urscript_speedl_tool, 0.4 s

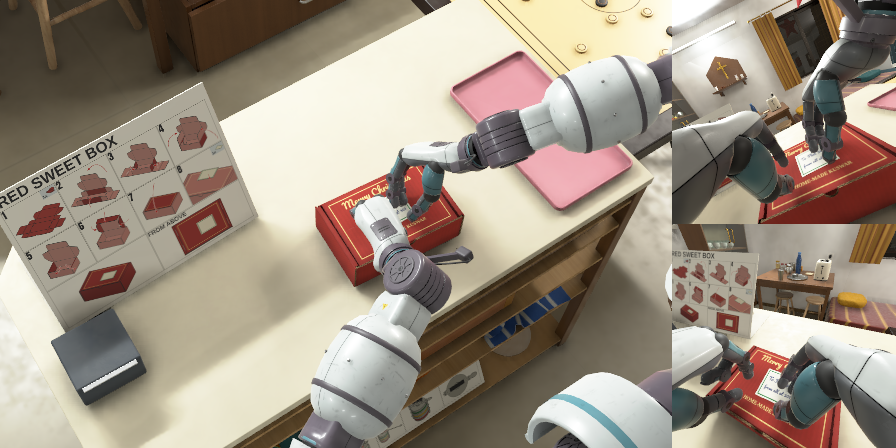R 142 1525 941, -29 88 -39, -62 13 77, 21, tips 21 37 153, 30 78 154, 6 79 154. L 82 1518 884, -9 92 39, 49 38 -78, 5, tips 21 -40 153, 24 -77 155, 9 -54 93. Base. Camera 1627, 1 86 51, 100 -1 0

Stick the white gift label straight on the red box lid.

speedl(in_tool([0.000, 0.000, 0.000, 0.00, 0.00, 0.00]), a=5) # right
rq_move(201) # right
set_thumb([0.000, 0.000, 0.000]) # right
set_index([0.000, 0.000, 0.000]) # right
set_middle([0.000, 0.003, -0.001]) # right
speedl(in_tool([-0.033, -0.022, -0.001, -0.46, 0.48, 0.17]), a=5) # left
rq_move(244) # left
set_thumb([0.000, 0.000, 0.000]) # left
set_index([0.000, 0.000, 0.000]) # left
set_middle([0.000, 0.000, 0.000]) # left
set_base([0.000, 0.000, 0.000])
